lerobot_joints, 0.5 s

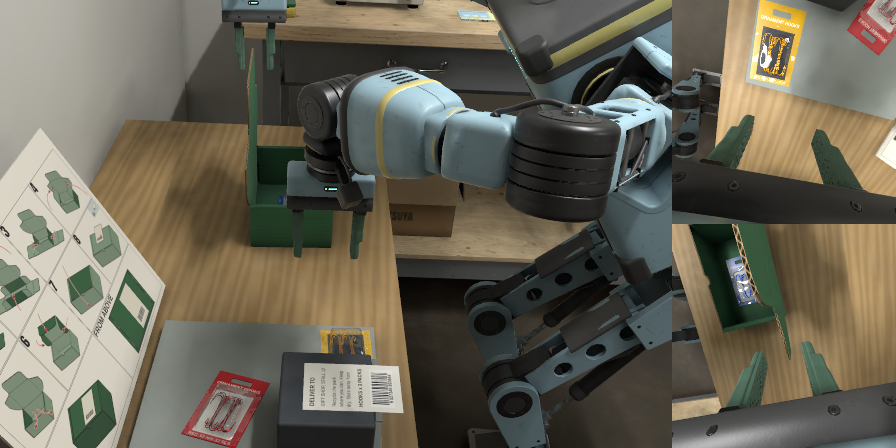R joints 141 28 -101 72 115 -86 -49, 614 -154 948, -3 20 -98, 100 2 -3, 40. L joints 150 58 -118 114 -80 79 -37, 479 301 861, 1 0 -100, 100 3 1, 66. Torso joints 308. Base. Camera 496 1166 1450, -3 -84 -54, -100 0 5
{"right_j1.pos": 141.1, "right_j2.pos": 28.2, "right_j3.pos": -100.9, "right_j4.pos": 71.9, "right_j5.pos": 115.4, "right_j6.pos": -85.9, "right_j7.pos": -48.6, "right_grip.pos": 36, "left_j1.pos": 149.9, "left_j2.pos": 58.2, "left_j3.pos": -118.0, "left_j4.pos": 113.8, "left_j5.pos": -79.8, "left_j6.pos": 79.4, "left_j7.pos": -36.8, "left_grip.pos": 60, "t1.pos": 308.0, "forward.pos": 0.0, "left.pos": 0.0, "turn_left.pos": 0.0}

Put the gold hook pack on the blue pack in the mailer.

{"right_j1.pos": 140.9, "right_j2.pos": 28.1, "right_j3.pos": -101.0, "right_j4.pos": 71.8, "right_j5.pos": 115.3, "right_j6.pos": -85.8, "right_j7.pos": -48.7, "right_grip.pos": 36, "left_j1.pos": 144.2, "left_j2.pos": 73.3, "left_j3.pos": -116.6, "left_j4.pos": 116.7, "left_j5.pos": -88.1, "left_j6.pos": 81.1, "left_j7.pos": -46.2, "left_grip.pos": 60, "t1.pos": 309.1, "forward.pos": 0.0, "left.pos": 0.1, "turn_left.pos": 0.0}
